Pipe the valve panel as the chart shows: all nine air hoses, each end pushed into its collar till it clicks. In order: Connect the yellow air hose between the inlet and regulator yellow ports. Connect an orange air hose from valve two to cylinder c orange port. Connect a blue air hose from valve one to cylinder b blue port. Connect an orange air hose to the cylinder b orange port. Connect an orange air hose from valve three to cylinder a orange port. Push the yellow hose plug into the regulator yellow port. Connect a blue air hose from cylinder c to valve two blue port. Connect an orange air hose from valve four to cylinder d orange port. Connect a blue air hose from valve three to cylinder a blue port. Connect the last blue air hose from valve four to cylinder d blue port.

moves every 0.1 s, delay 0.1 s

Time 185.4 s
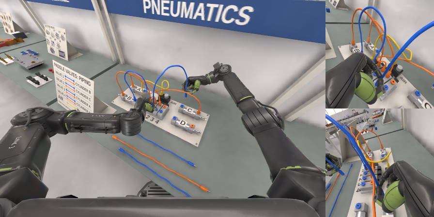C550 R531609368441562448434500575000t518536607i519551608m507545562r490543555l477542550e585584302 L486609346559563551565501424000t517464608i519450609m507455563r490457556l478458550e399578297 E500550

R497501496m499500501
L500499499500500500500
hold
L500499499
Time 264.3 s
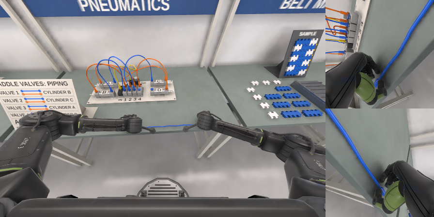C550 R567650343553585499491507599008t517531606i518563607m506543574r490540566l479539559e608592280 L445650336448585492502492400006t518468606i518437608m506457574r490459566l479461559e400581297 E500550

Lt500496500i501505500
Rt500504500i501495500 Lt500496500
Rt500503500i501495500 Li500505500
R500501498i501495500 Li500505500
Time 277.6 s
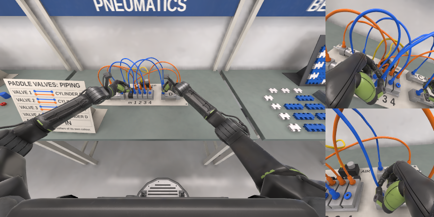C550 R501628401438574527530491595000t518536607i519550608m507545562r490543556l478542551e565599300 L448611383571558541550500413000t518465608i519450609m506455562r490456555l478458550e383582278 E500550

R501496499t503523484i505479482
Rt504525482i506478480
hold
hold
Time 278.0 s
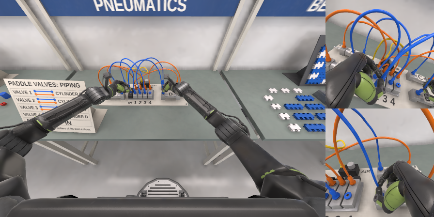C550 R501628401438574527530491595000t518536607i519550608m507545562r490543556l478542551e565599300 L448610383571558541550500413000t518465608i519450609m506455562r490456555l478458550e383582278 E500550

hold
hold
R502496498t503524484i505480482m500500501l500500501 L502498498
R503495498t502514491i503490491m500500503r500498504 L503498498500499500500
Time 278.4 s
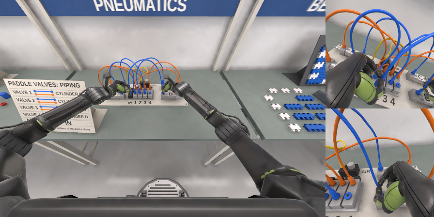C550 R501628401438574527530491595000t518536607i519550608m507545562r490543556l478542551e565599300 L448610383571558541550500413000t518465608i519450609m506455562r490456555l478458550e383582278 E500550

R507493496t500501498i499505498m500497507r500496505l501498504 L506498499500496500500
R511491493501499501500t500495500i499512499m499498510r500498508l501498507 L508498500500494500500
R514488490501497503500t500494500i499513499r500499506 L512497500500490500500
R515494486500496504500t500495500i499509501r500500504 L515496501500487500500
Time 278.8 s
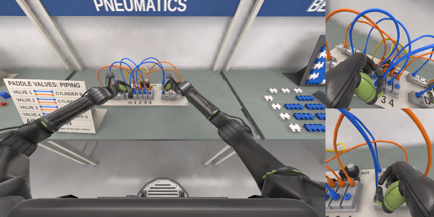C550 R505624399436572527529490595004t518533607i518560607m506543572r490540564l479539557e571599299 L451610383567557547557500418000t518465608i519450609m506455562r490456555l478458550e386586279 E500550

R513496485500495506500i500503501m500501502r500500502l500500502 L518497502500484500500t501484491i503514490
R511498484500494507500i500499501 L519497504500483500500t501485491i503513490
R509499484500493509500r500500501 L519497504501482500500t502483490i504515489
R507500484500493509500e521499492 L519497503501482501500t502481488i504517486e533513521
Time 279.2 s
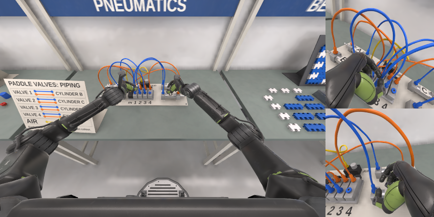C550 R508623393427565521522493597008t518531606i518563608m506544574r490540566l478539559e580601295 L457609386554557562575500434000t518465607i519450609m506455562r490456555l478458550e396594286 E500550

R506501485500493509500 L519497502500481501500t503479486i505518484e535509522
R504503485500492510500 L519497503500481500500t503477484i505520482
R502504486499492510500 L519497503500482500500t503475482i505522480
R502505488499493510500 L518498504500482500500t504474481i506522479
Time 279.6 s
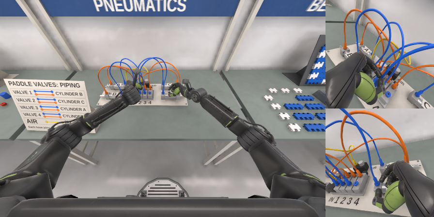C550 R510624387417555513512495599007t518531606i518563608m506544574r490540566l478539559e587600292 L464609387535558574590500457000t518464607i519450608m506455562r490456555l478458550e412598294 E500550

R500505488499493510500 L517498505500482500500
R500506488499493510500 L517499507500482500500t503475483i505521481
R498506489499492510500 L516500509500482500500t503478485i505520483
R496507489498492511500 L514499512500482500500t502482489i504516487m500499499r499500499e546488516
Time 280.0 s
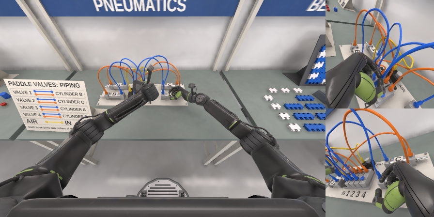C550 R509627382409542503502498600007t518531606i518563608m506544574r490540566l478539559e586604289 L471609391515558580598500482000t518464607i519450609m506455562r490456555l478458550e431598301 E500550

R496506489498492511500 L511500515500484500500t501486492i503513491
R496505490499493510500 L507500517500486500500t501485491i503514489
R496504492499494508500 L504501517500489500500m500501501
R496503493499495505500 L502500516500492500500t502482489i504516487r500500501e528481508
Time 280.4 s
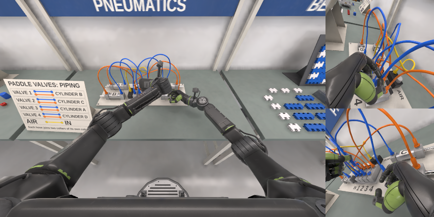C550 R508629378405530493493499600007t518531606i518563608m506544574r490540566l478539559e581609286 L474610397499558581600500501000t518464607i519450609m506454561r489457555l478458550e444593305 E500550

R498501496499498503500 L500500509t502480487i504518485e516486506
L498499502500499500500t503478485i505519483
R499498499500500500500 Lt503479486i505519484
Lt502483490i504515488m500499499r500499499
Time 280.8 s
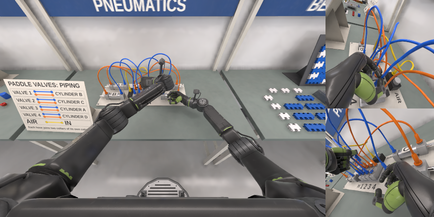C550 R507630377404526490490500599007t518531606i518563608m506544574r490540566l478539559e578611286 L474610401494558581600500507000t518464607i519450609m506455562r490457556l478458550e451588307 E500550

Lt501486492i503513490
Lr500500499
R499498499 L498499499m500500501
R498498499 Lr500501500
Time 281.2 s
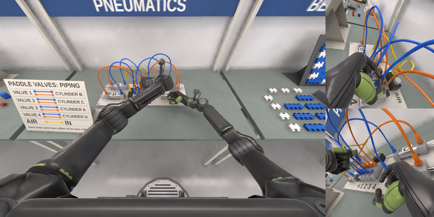C550 R507630377404526490490500599007t518531606i518563608m506544574r490540566l478539559e578611286 L474610401494558581600500507000t518464607i519450609m506454562r490456555l478458550e451588307 E500550

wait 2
R499499498
hold
L499503499500500499500
L498511499500500498500e499498501
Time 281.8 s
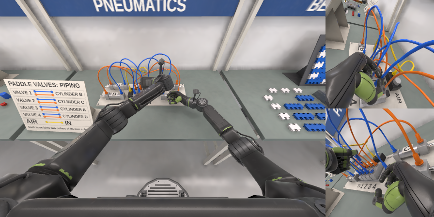C550 R507630377404526490490500599007t518531606i518563608m506544574r490540566l478539559e578611286 L473610401495558581600500506000t518464607i519450609m506454562r490457555l478458550e451588307 E500550

L498517499499500497500e499499501
L497517500499500497500
L498519499499500497500e501500500
L499518499500500497500e501499500
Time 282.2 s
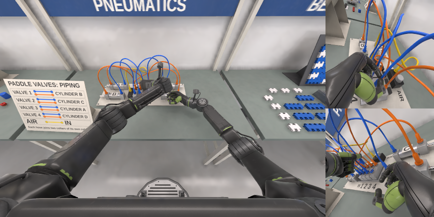C550 R507630377404526490490500599007t518531606i518563608m506544574r490540566l478539559e578611286 L473618401497559581600496507000t518464607i519450609m506454562r490457555l478458550e450589307 E500550

L498513499t501485491
Lt501485492
Lt501486492
hold
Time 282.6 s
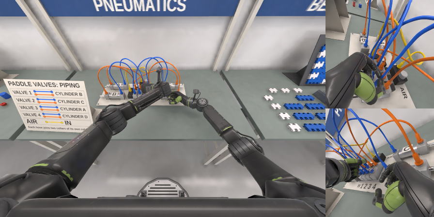C550 R507630377404526490490500599007t518531606i518563608m506544574r490540566l478539559e578611286 L473623401498559581600494507000t518464607i519449609m506454562r490457555l478458550e450589307 E500550

hold
hold
L499501499500500499500
L500503499e503497501
L500505499e503495502
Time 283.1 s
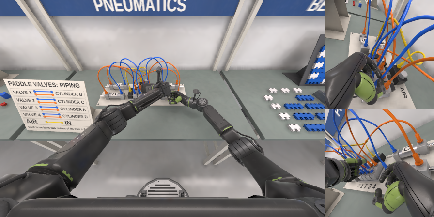C550 R507630377404526490490500599007t518531606i518563608m506544574r490540566l478539559e578611286 L473624401498559581600494507000t518464607i519450609m506454562r490457555l478458550e450589307 E500550

L500504499e502496501
L499506498e503498501
L499507498e504499500
L499505498e504499500
